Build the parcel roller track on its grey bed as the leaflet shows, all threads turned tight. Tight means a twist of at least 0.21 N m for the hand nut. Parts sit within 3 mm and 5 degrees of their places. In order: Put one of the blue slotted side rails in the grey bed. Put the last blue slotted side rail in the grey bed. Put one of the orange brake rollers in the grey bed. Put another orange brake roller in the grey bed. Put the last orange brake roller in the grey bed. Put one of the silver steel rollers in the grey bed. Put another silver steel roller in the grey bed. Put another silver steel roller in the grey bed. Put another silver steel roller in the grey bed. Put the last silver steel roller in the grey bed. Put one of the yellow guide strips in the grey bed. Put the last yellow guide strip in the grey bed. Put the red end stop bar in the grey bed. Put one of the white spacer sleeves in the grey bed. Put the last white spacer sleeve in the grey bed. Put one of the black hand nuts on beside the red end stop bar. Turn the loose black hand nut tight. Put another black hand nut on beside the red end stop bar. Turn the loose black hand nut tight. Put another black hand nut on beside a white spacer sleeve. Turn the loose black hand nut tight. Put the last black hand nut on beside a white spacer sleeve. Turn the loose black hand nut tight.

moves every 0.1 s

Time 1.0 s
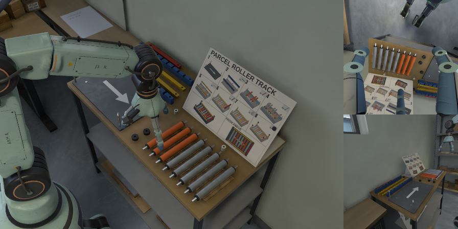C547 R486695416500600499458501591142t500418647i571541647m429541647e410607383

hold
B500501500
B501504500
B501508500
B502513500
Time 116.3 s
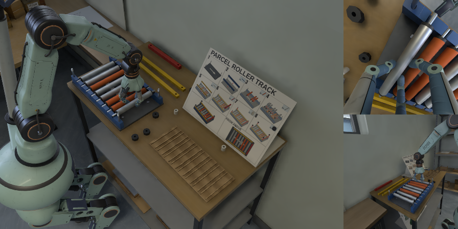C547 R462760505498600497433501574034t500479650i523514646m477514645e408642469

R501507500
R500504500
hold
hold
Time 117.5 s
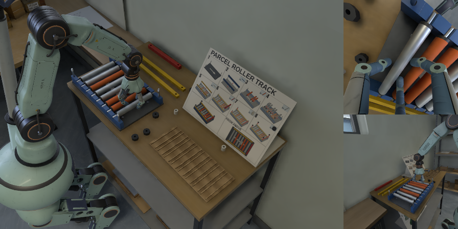C547 R461762506497600497433501574049t500467647i528516646m470515645e409642469

R500499501t500501499i504502501m490509501
R500495501t500502500m490510501
R500489503499501500500i502501500m491510501
R502481509499506500500i498499500m494509501
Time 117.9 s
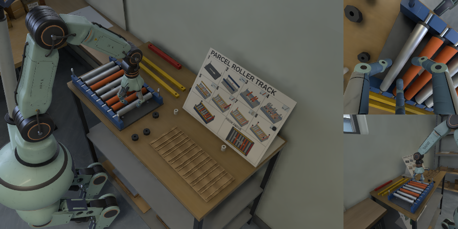C547 R461758506497600496434501575056t500469646i531518647m462520646e408642469

R505475519500514500500i495497500m496508501
R511477533500526499500m501502501
R515484545500536499500m508495500
R517493553500542499500m511492500
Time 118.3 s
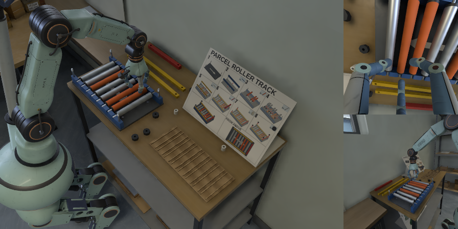C547 R467749522498600497472502596053t500469646i526515647m464522647e410643472

R518500556500545499500m512491499
R518506555500545499500
R517511554501545499500
R517515553501544498500
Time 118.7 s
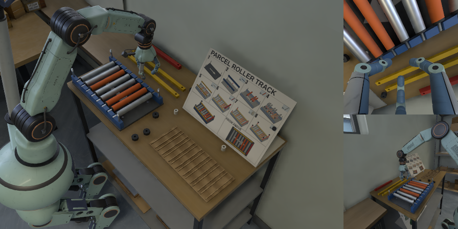C547 R474752546498600498539503592045t500470646i526515647m474515646e420653487

R516517549501541498500
R513519540501533499500
R509519529501524499500
R505517516501514499500
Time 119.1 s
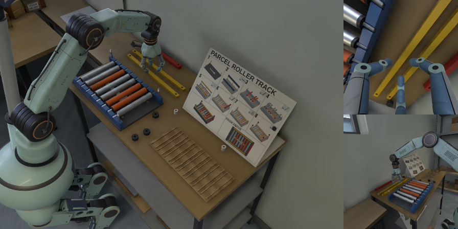C547 R479760562499600498575502566044t500470646i526515647m474515646e427666500

R502513505
R501506500501501500500
R500502500
hold
hold
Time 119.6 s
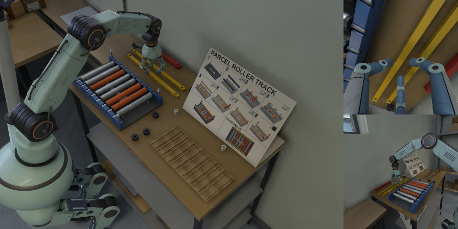C547 R479763563499600499576501565044t500470646i526515647m474515646e428668501

hold
R500503500
R500508500
R500513500
R500516500
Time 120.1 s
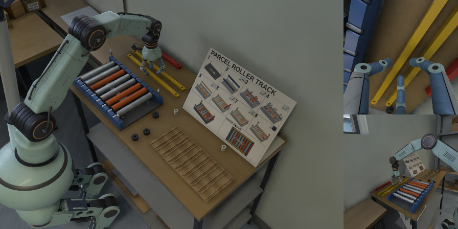C547 R479766563499600499576501565044t500470646i526515647m474515646e428669502

R500514500
R500510500
hold
hold
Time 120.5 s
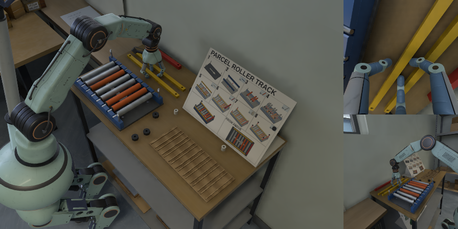C547 R479770563499600499576501565044t500470646i526515647m474515646e429671503

hold
R500501500i500501500
R500500500m500500501
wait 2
Rt500505502i497498500
Rt500509500m499500500
Rt500511498m505497500
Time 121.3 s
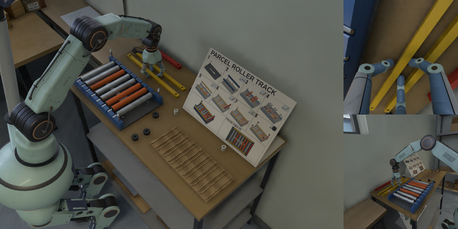C547 R479770563499600499576501565038t500476647i524514647m474515647e429671503

Rt500513496m506496499
Rt500512497
Rt500510497m505497499
Rt500509498
